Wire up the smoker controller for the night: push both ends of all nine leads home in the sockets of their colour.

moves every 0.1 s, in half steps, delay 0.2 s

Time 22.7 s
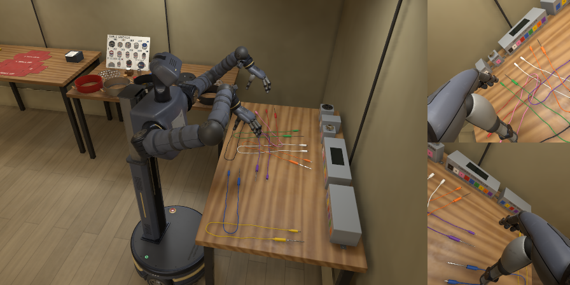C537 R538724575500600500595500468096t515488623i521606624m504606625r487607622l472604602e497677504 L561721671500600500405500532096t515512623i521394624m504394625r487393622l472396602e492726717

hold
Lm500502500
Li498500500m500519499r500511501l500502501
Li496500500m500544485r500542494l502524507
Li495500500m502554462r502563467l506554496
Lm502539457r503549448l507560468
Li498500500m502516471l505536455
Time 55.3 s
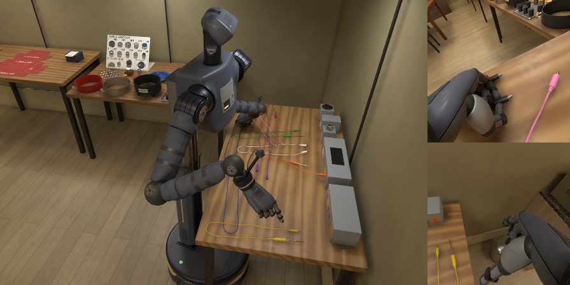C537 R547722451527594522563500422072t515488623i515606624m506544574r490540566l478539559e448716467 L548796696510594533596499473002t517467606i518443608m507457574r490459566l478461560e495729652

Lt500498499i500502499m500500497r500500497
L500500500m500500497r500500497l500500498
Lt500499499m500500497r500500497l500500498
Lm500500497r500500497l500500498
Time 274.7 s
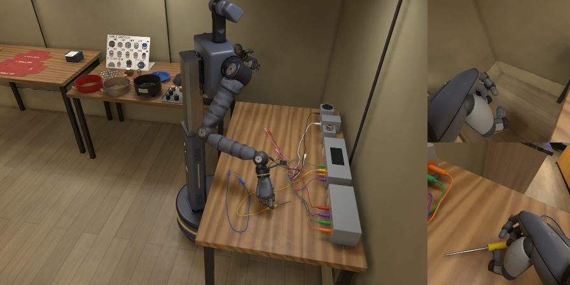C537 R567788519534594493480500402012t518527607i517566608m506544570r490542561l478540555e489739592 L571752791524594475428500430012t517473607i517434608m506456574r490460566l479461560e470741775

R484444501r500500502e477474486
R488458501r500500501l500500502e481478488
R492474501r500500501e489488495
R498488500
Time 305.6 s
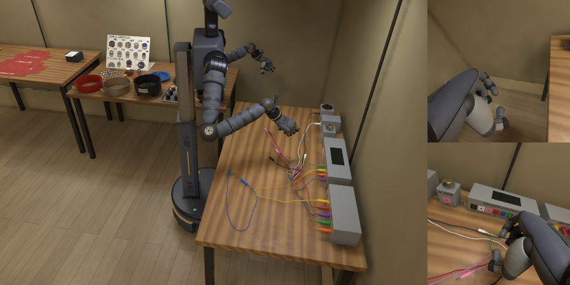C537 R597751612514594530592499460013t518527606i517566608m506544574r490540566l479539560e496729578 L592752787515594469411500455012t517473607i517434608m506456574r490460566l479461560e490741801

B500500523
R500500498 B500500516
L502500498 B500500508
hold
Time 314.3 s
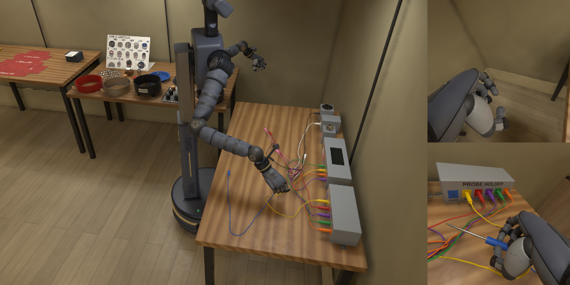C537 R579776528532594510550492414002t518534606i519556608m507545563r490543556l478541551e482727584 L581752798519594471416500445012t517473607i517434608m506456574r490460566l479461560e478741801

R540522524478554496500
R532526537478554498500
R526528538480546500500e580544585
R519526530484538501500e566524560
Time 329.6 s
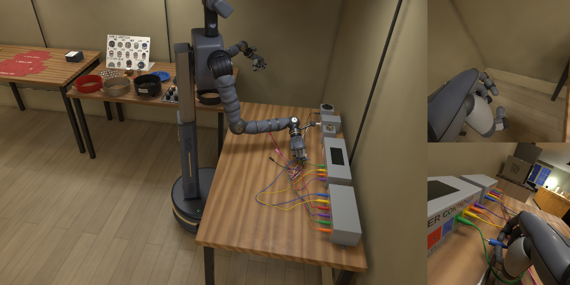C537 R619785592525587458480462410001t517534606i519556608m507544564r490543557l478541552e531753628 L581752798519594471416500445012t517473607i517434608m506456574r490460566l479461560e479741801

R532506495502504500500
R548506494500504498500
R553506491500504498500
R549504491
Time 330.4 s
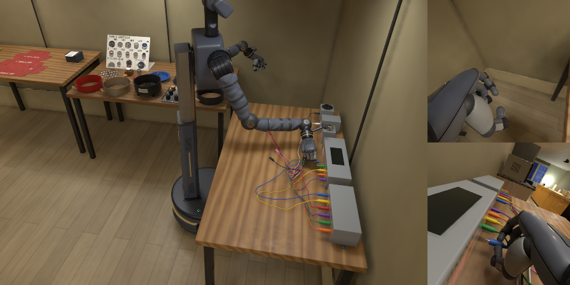C537 R634787589524587457476463410001t517535606i519556608m507544564r490543557l478541552e547748631 L581752798519594471416500445012t517473607i517434608m506456574r490460566l479461560e479741801

R508500497
R508500499r500500501
R508500499
R506500499
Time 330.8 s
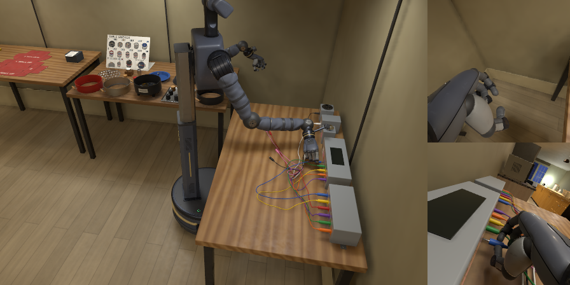C537 R636787589524587457476463410001t517534606i519556608m506545563r490543557l478541552e550746631 L581752798519594471416500445012t517473607i517434608m506456574r490460566l479461560e479741801

R506500499
hold
Rt502505498i501495497r500500499
Rt502506498i501494497m501500500
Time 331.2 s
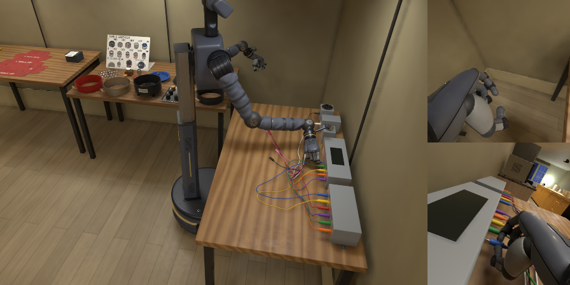C537 R637787589524587457476463410001t517534606i519556608m506545564r490543557l478541552e551745631 L581752798519594471416500445012t517473607i517434608m506456574r490460566l479461560e479741801

Rt502507497i501493497
Rt502512494i502489494m500500501
R504500502t503520488i504482487r500500501
R506500501t504525483i505477482r499500500
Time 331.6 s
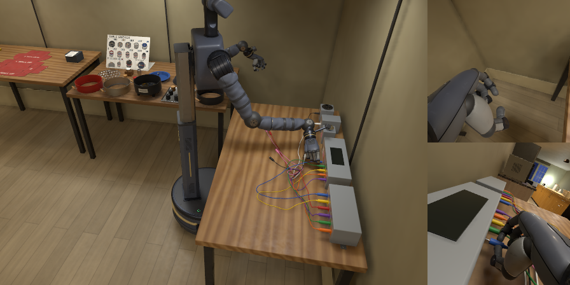C537 R637787589524587457476463410000t518535606i519556608m507545564r490543557l478541552e552745631 L581752798519594471416500445012t517473607i517434608m506456574r490460566l479461560e479741801

R510500501i505477481m500500499r500500499
R514498499t504525482l500500499
R518498498i506476481
R522498498
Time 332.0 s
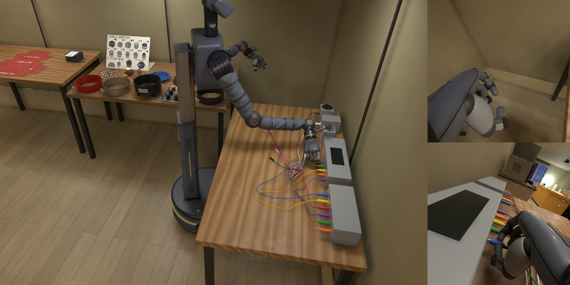C537 R638787589524587457476463410000t518536606i519556608m506545564r490543557l478541552e552745631 L581752798519594471416500445012t517473607i517434608m506456574r490460566l479461560e479741801

R526496498
R526496500
R524496500
R524498500
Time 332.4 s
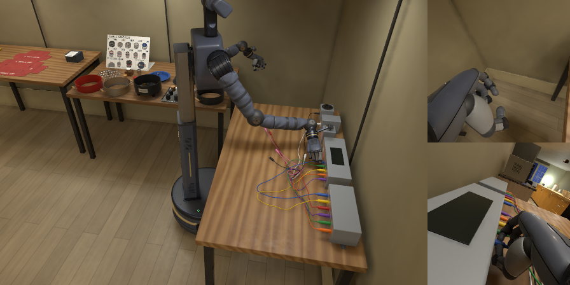C537 R640787588523587457476463411000t516537606i518556608m506545563r490543556l478541551e556743632 L581752798519594471416500445012t517473607i517434608m506456574r490460566l479461560e479741801

R524498500 L504502500
hold
hold
R514498501
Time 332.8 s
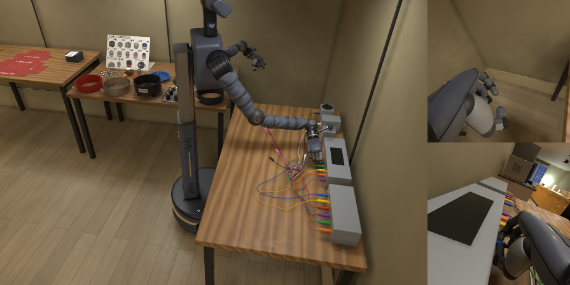C537 R641787588523587457475463411000t515537605i518556609m506545563r490543556l478541551e557742632 L580751798519594471416500445012t517473607i517434608m506456574r490460566l479461560e478741801

R506498501
R500500502
R498500502
R498500502 L502500502
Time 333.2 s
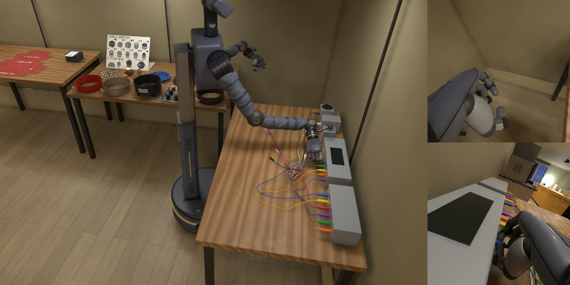C537 R641787588524587457476463410000t515537606i518556609m506545563r490543556l478541551e555743632 L581752798519594471416500445012t517473607i517434608m506456574r490460566l479461560e478741801

L502500500
hold
hold
Rt503519487i504480486
R502500502t501507496i501492496
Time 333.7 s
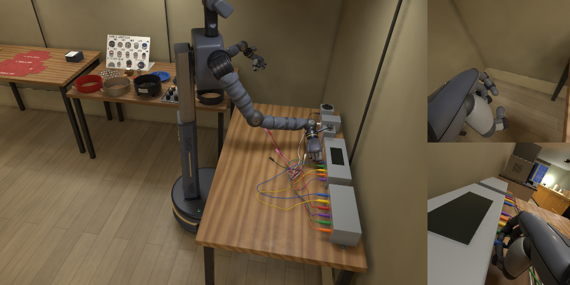C537 R640787588524587457476463410000t516537606i518556609m506545563r490543556l478541551e555743632 L581752798519594471416500445012t517473607i517434608m506456574r490460566l479461560e479741801

Rt500499500i500501500
R502500502t500498500i500502500
Rt501497500i500503500
R500500500t500496500i499503499
R494494503t501492502i499509499m500499505r500499502l500500503
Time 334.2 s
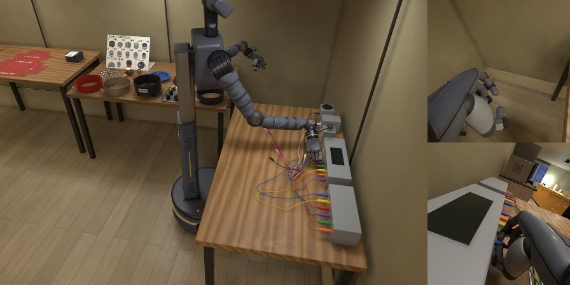C537 R640787589524587457476463410002t516535606i518559609m506545563r490543556l478541551e555743632 L581752798519594471416500445012t517473607i517434608m506456574r490460566l479461560e479741801

R489486507t501495501i499507499m500500506r500498506l500499503
R480470518502490500500t501497500i500504499m500500506r500500505l501498506
R471458531504478500500m500500506r500499503l501499503
R458456544508464499500i500499500r500500502l500500503e411538474
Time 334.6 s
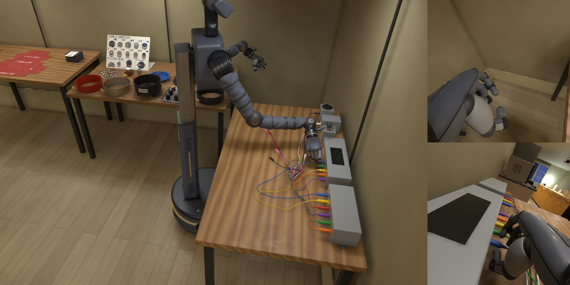C537 R639785590525587458477463410012t517528607i517567608m506544568r490541560l478541554e553744632 L581752798518594471416500445012t517473607i517434608m506456574r490460566l479461560e479741801

R449458557510452499500m500500503r500500502l500500502e396534463
R444466567510446499500r500500502e390526462
R442474572510444499500m500500501r500500502l500500501e396516461 L500500500
R441480574510442501500r500500502l500500501e402506457
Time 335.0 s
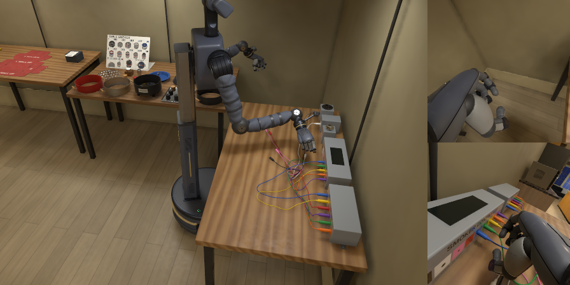C537 R630776602536589473505469405012t517528606i517566608m506544574r490541563l478540558e535752627 L581752798519594471416500445012t517473607i517434608m506456574r490460566l479461560e479741801

R443484574510442503500e411496452
R443490576511442505500r500499501e421486449
R443494576511442505500e431478444
R445498575509442505500l501499501e442472439
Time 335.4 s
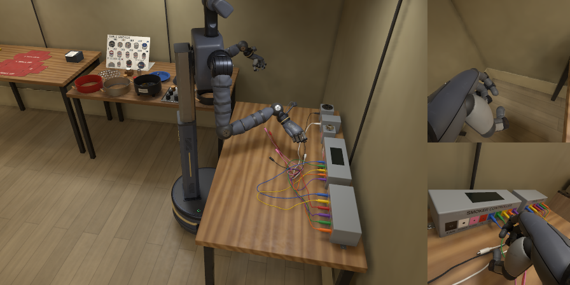C537 R617772619541591497546476415012t517528606i517566608m506544574r490541565l478540559e513754617 L581752798518594471416500445012t517473607i517434608m506456574r490460566l479461560e479741801

R445502575509444507500e456468438
R445508575507444509500e470464438
R447512575507442509500
R449516575507442509500
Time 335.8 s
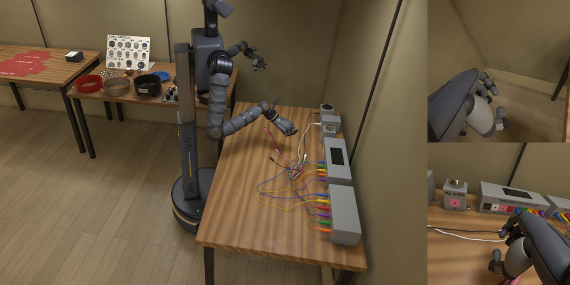C537 R604772637532593519580484442012t517528606i517566608m506544574r490540566l479539560e500748605 L581752798519594471416500445012t517473607i517434608m506456574r490460566l479461560e479741801

R451522575505442510500
R451530573503442510500
R454536569501444510500
R463540558501450510500
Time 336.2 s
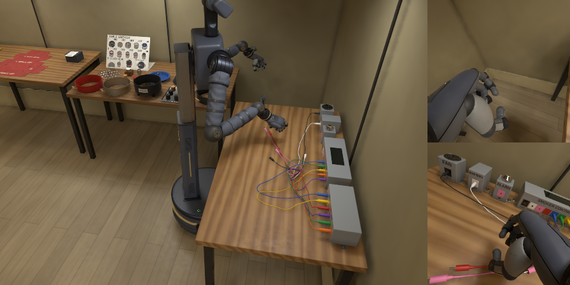C537 R591776655514594532598492482012t517528606i517566608m506544574r490540566l479539560e498740593 L581752798519594471416500445012t517473607i517434608m506456574r490460566l479461560e479741801

R472542547501458508500
R483540530501470506500
R494534517500480504500
R499518506
